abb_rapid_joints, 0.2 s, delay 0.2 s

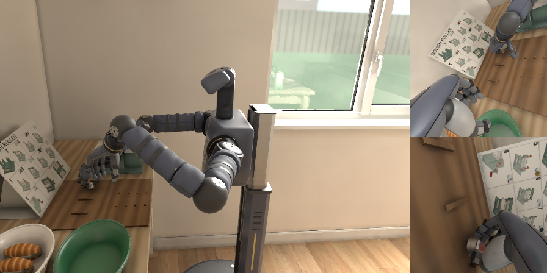R joints 86 6 -91 80 -137 87 -138, 622 4 34, 13 -50 -85, 92 38 -8, 20, tips 15 30 124, 21 66 126, 4 65 125, -12 59 122, -28 61 109. L joints 111 77 -81 106 108 -80 -6, 470 329 239, 0 1 -100, -77 64 0, 40, tips 15 -20 124, 21 -74 125, 4 -74 125, -12 -75 122, -27 -77 109. Torso joints 636. Base. Camera 247 1282 731, -9 -93 -34, -100 8 4
T_ROB_R: MoveAbsJ [85.9,6.2,-91.4,79.8,-136.8,87.2,-138.2], vmax, fine, tool0;
T_ROB_R: g_MoveTo 20.0;
T_ROB_R: Set_thumb [15.4,30.4,123.8];
T_ROB_R: Set_index [20.8,65.6,125.8];
T_ROB_R: Set_middle [3.6,65.2,125.4];
T_ROB_R: Set_ring [-12.4,58.8,121.8];
T_ROB_R: Set_little [-27.6,61.1,109.3];
T_ROB_L: MoveAbsJ [110.6,76.7,-80.9,106.4,107.5,-79.6,-5.9], vmax, fine, tool0;
T_ROB_L: g_MoveTo 39.7;
T_ROB_L: Set_thumb [15.0,-19.5,124.1];
T_ROB_L: Set_index [21.3,-74.0,125.2];
T_ROB_L: Set_middle [4.2,-74.3,125.3];
T_ROB_L: Set_ring [-12.4,-75.1,121.9];
T_ROB_L: Set_little [-27.5,-77.0,109.3];
Set_torso [636.1];
Set_base [0.0,0.0,0.0];

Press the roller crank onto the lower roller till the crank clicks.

T_ROB_R: MoveAbsJ [89.4,15.3,-83.6,87.4,-129.9,90.0,-139.3], vmax, fine, tool0;
T_ROB_R: g_MoveTo 5.1;
T_ROB_R: Set_thumb [18.3,59.3,112.0];
T_ROB_R: Set_index [20.1,46.1,119.3];
T_ROB_R: Set_middle [3.9,54.1,121.2];
T_ROB_R: Set_ring [-12.4,59.0,121.8];
T_ROB_R: Set_little [-27.6,60.5,109.4];
T_ROB_L: MoveAbsJ [110.6,76.6,-80.9,106.5,107.5,-79.7,-5.8], vmax, fine, tool0;
T_ROB_L: g_MoveTo 39.3;
T_ROB_L: Set_thumb [15.2,-19.6,124.1];
T_ROB_L: Set_middle [4.2,-74.4,125.3];
T_ROB_L: Set_ring [-12.4,-75.1,121.8];
T_ROB_L: Set_little [-27.4,-77.3,109.2];
